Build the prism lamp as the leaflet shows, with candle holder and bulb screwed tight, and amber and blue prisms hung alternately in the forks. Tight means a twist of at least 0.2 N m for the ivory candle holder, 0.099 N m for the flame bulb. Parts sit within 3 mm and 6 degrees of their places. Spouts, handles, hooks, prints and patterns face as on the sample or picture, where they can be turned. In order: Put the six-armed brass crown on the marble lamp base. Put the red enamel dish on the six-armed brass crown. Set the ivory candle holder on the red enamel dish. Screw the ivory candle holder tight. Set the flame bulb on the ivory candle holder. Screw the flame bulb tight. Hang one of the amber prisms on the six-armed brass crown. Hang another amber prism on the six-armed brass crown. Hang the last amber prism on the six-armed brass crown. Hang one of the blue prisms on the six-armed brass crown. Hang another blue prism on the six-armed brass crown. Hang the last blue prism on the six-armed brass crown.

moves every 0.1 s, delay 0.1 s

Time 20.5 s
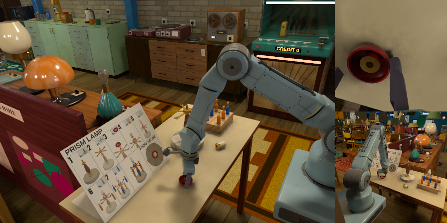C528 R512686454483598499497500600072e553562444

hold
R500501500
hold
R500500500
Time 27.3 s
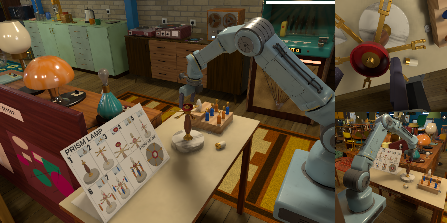C528 R525632522488599510567501574072e572546456

R513470494495516498500
R518473493494517498500
R524480492494518498500
R528488490494518498500
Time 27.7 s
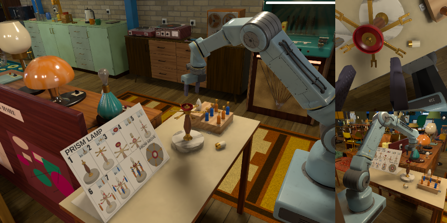C528 R531618519492600504584504553045e575541452

R531494489494518499500
R531502489494517500500e505492489
R531509489494517500500e497497487
R528514489494517500500e492502489
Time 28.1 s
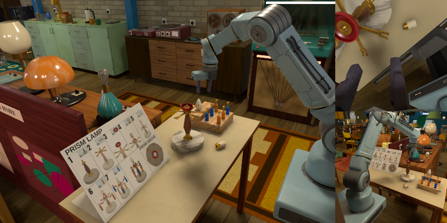C528 R545617514493600497596507528042e579536448

R527517490494518501500e489505491
R525520490494518501500e487508493
R523522491494517502500e486510496
R521524492495517502500e486511500
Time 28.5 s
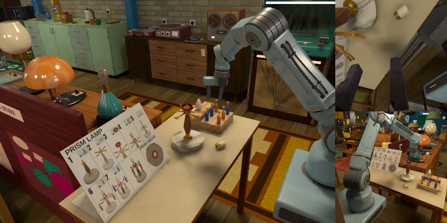C528 R555624510490599491599510504042e575538443

R520525492495518503500e486513501
R518526492495518503500e489512505
R516527492495517503500e492510509
R514528493495517504500
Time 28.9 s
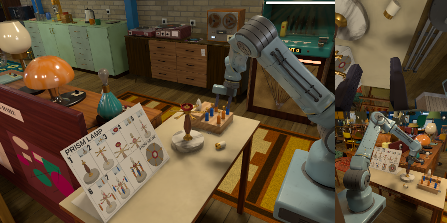C528 R565637506482597486595514473042e569543444

R511531494496517504500
R507531495497517504500
R504531494497518505500
R501531495497517505500
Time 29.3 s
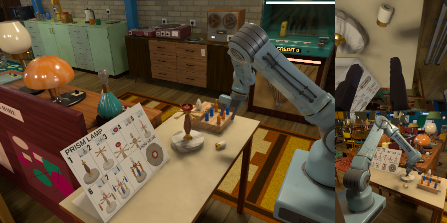C528 R569650504471595486584518448042e566549450

R500532496497517505500
R497532497497517505500
R496531497498517505500
R495531498499517505500
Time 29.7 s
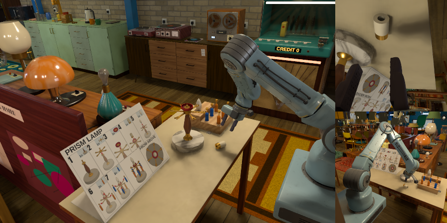C528 R568664502461592491565521427042e561558457

R493530498499516505500
R494526499499513504500
R495519500500509503500
R497510499500505502500
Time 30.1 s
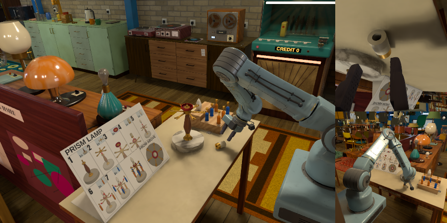C528 R566676502454589498548523415042e555570460

R499504499
hold
R500500500
hold
R499502500
R498505501
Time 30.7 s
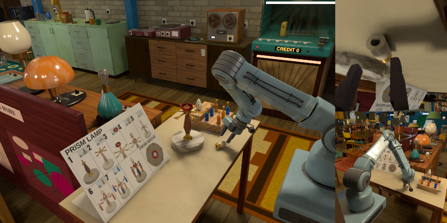C528 R565678501452588500544524413042e554572461

R496509502500499500500
R495514503
R494516503501499500500
R495514503
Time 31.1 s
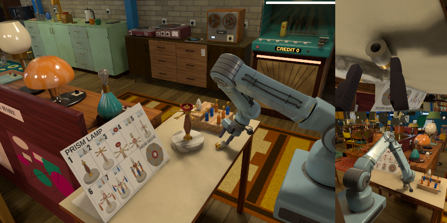C528 R563682502452588500545524414042e553576462

R496509502
R498505501
R499502500
R500501500
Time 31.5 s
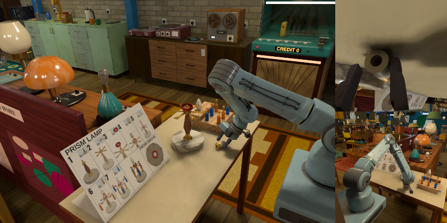C528 R562687503452588500545524414042e551580463

hold
hold
R500500500500500500460
R500500500500500500460
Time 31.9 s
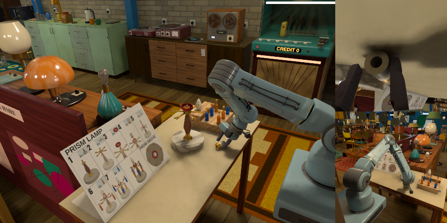C528 R562687503452588500545524414042e551581463

R500500500500500500460
hold
hold
hold
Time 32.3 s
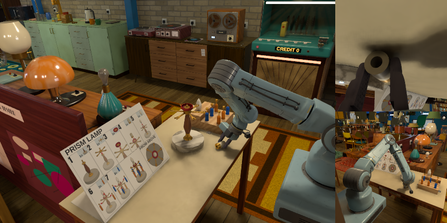C528 R562687503452588500545524414029e551581463

R500499500
R500496500500499500500
R500490501500498499500
R500482503501494497500
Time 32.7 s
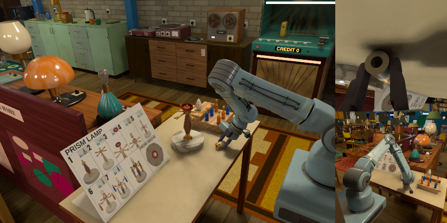C528 R562686503452588500546524415029e552580463

R500474506502490496500
R500469510503487494500
R501468514504485493500e507478489
R502469518504484493500
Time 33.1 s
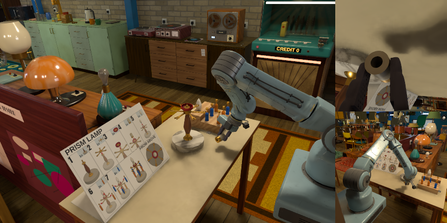C528 R562676506459591496558523422029e554571459

R502470521504484493500
R503473524505484493500
R503476527506483493500
R503479530507483494500
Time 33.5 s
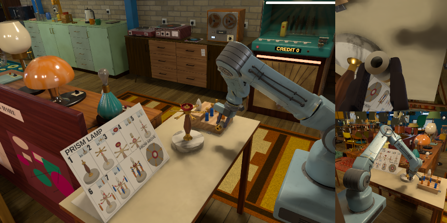C528 R563664513469595494576521438029e558563457

R503481531507484495500
R502482531507484495500
R500483531507484496500
R496483531508484496500
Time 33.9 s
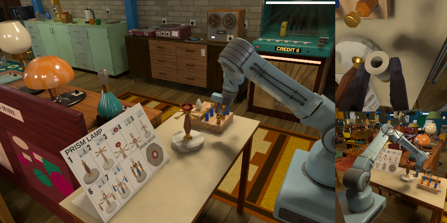C528 R564655526479598497590518461029e561562461

R493483532508484496500
R488483530508484497500
R485483529509484498500
R482483527509484499500
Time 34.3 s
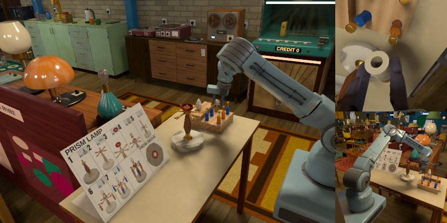C528 R562647540485599504598515487029e563562465

R480483526509484499500
R478483524509484499500
R475483522509483500500
R473484520509483501500
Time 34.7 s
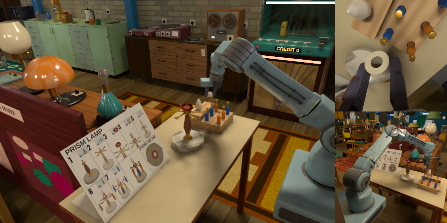C528 R554640552486598514598512513029e564564468

R472484518509484501500
R471484514509484502500
R470483512509484503500
R470483510508484503500
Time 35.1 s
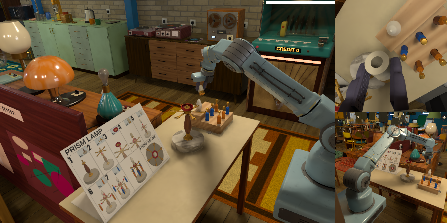C528 R541632561479595524590509542029e565565470

R468484508508484504500
R468484505508484505500
R468482502508484505500
R470481497508484505500
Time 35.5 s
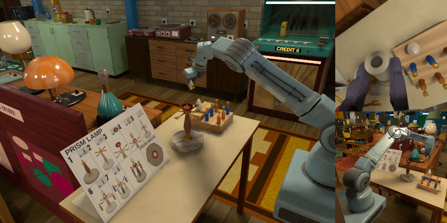C528 R529625564469591529579507561029e566565473

R474480491507484506500
R479478483506484507500
R485477477506484507500
R491479472506484507500
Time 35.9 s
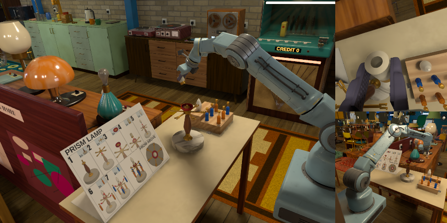C528 R515615561453583529558504581029e569560471

R496480470505484507500
R499481469504483508500
R501482468503483509500
R504484468503484509500
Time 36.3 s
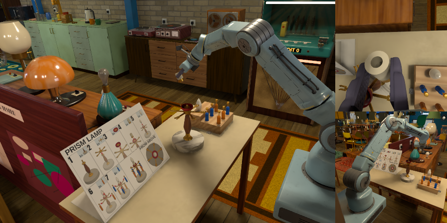C528 R513606548437575523536502593029e577547465

R505487467502484508500
R506493468502484508500e519484495
R506499468501484509500e516489499
R506508470500483509500
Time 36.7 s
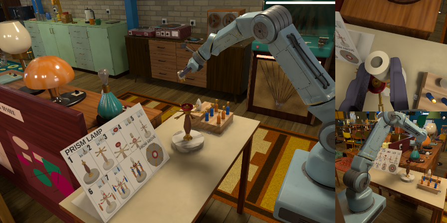C528 R515601534424565509513501599029e587537461

R506517476500484509500
R504526482499484510500
R503531486498483509500
R503532492498484508500
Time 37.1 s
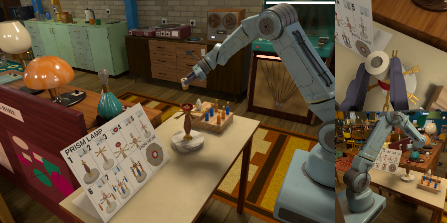C528 R517607522416553490488500599029e591537466

R502530496497486508500
R502524498498490506500
R501517499499494503500
R500507499
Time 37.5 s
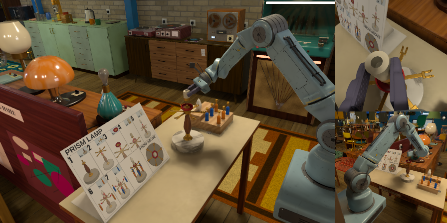C528 R518620520415543471468500595029e591547479

R500502500
R500500500500500500500
hold
hold
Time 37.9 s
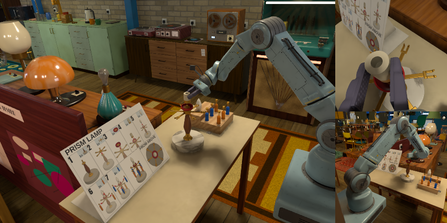C528 R518622520415542469466500594029e591549480

R500501500500500501500
R500503499
R500505499500500501500
R500507499500500501500
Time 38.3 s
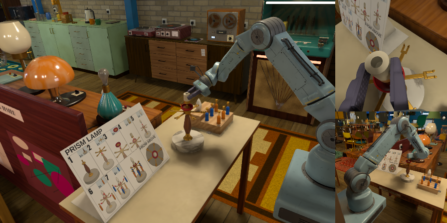C528 R517623520414542469466499594029e591549480

R501508500
R500508500
R500506500
R500505500
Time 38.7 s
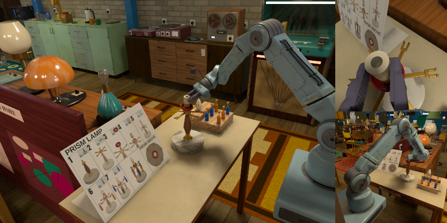C528 R517626520414541469466499594029e590551482

R500504500
R500503500
hold
hold
R500502500500500500513
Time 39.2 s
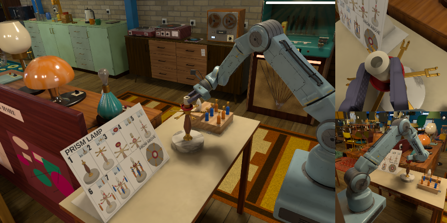C528 R518627520414541469466499594029e590551483

hold
hold
R500500499
R500500500500499499500
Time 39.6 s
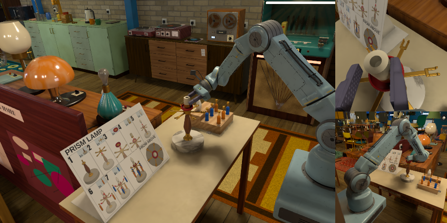C528 R518628520414541469466499594042e590552483

R499500500501497498500
R498501501502494495500
R498501502503491492500
R497501501505489490500
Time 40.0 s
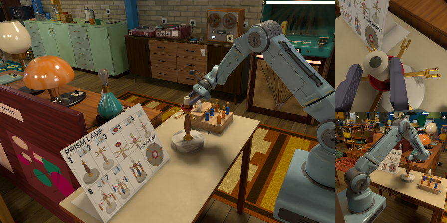C528 R517628520416543467463499593042e589552483

R497500500506488489500
R498500499507487489500
R499501499507487489500
R498501498508487489500
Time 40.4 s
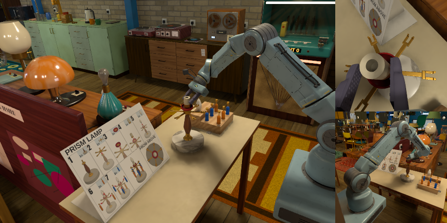C528 R516628520433560457446499584042e585555482

R498501498509487490500
R499501498509487490500
R499501499509487491500
R498501498509487492500
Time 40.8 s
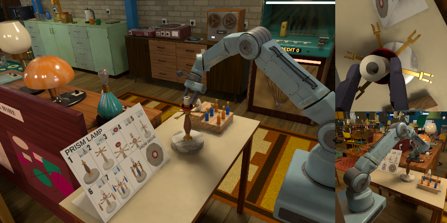C528 R516628519453575454430499571042e580557480

R499501498510487492500
R499501498511488492500
R499501498511488492500
R499501498511487493500
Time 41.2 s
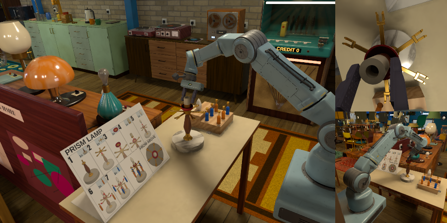C528 R515629518472587459417499556042e575559477

R500501499511487494500
R500501499512488495500
R500501499513487495500
R499501498512487495500
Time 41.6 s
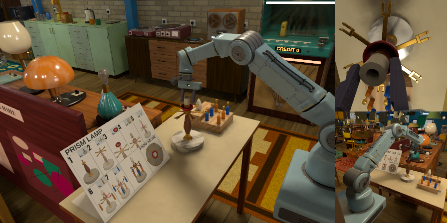C528 R515629518487595472408499539042e571558472

R500500498512487496500
R501500498512488497500
R501501498512488498500
R501501499510490498500
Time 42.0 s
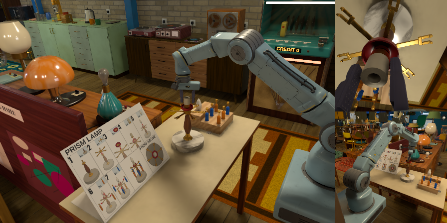C528 R515630517497599488402500520042e568556465

R501500500508493499500
R501500500
R501500500501499500500
hold
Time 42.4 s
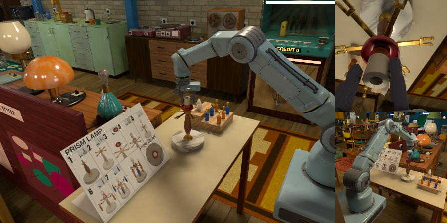C528 R515630516500600499400500509042e568553460

hold
R499500500500500500486
hold
hold
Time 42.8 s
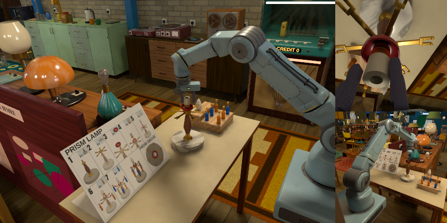C528 R515630517500600500400500509042e568553460

hold
R499500500500502500500
R499500501501512500500
R500499503501525500500
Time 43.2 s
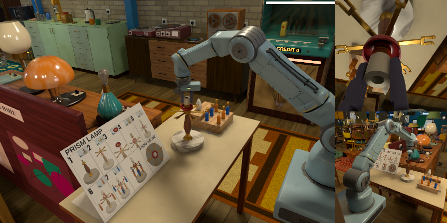C528 R516630517500600500401500513030e568553460

R501499504500537500500
R502499504500545500500
R503499504500549500500
R504499504500550500500
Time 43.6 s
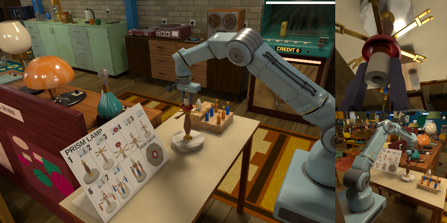C528 R517630519500600500424500565030e565554458

R505499503501550500500
R505499502501550500500
R505499501500548500500
R505499500500548500500
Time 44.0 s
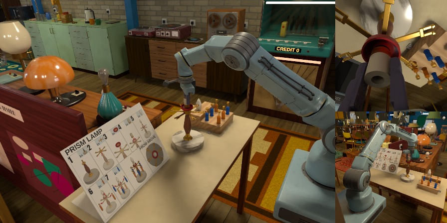C528 R519630520500600500480500598030e561556454

R505499499500548500500
R505499498501549500500e487509485
R505499497501550500500
R504499496501547500500
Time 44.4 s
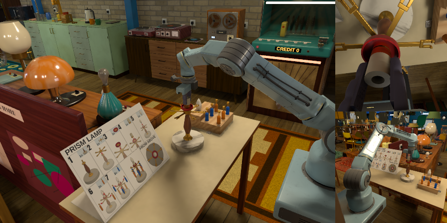C528 R521630519500600500551500586030e556560448

R503500496500541500500
R502500497500531500500
R501500499500518500500
hold
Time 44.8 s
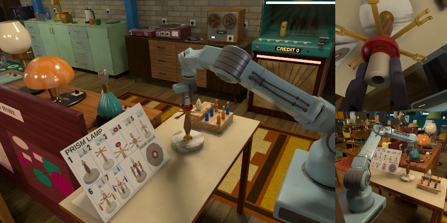C528 R523630517500600500592500538029e552563443

hold
R500499501501500500512
hold
R500500500500499500500
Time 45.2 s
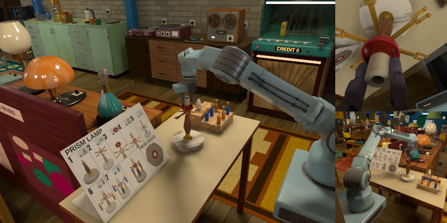C528 R523630517500600500593500535034e552564443

hold
hold
R502500501
R503500501500498500500
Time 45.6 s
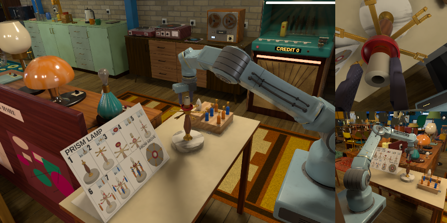C528 R523630517500600500593500536042e552564443

R501500503500487500500
R499500504500474500500
R497500505500463500500
R495500506500454500500
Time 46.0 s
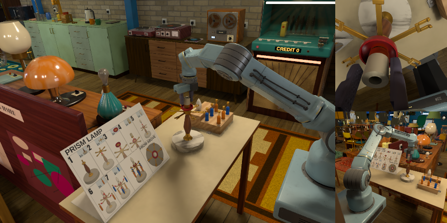C528 R523630519500600500580500560042e553562445

R493500505499450500500
R493500504499450500500
R492499502500451500500
R492499500500451500500
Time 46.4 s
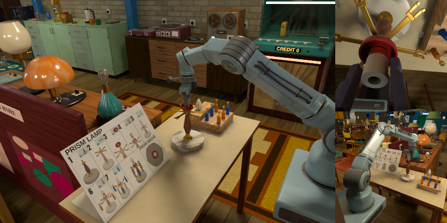C528 R520630521500600500518500598042e558559452

R492500498499450500500
R493500498499450500500
R493500496500450500500
R494500495500450500500
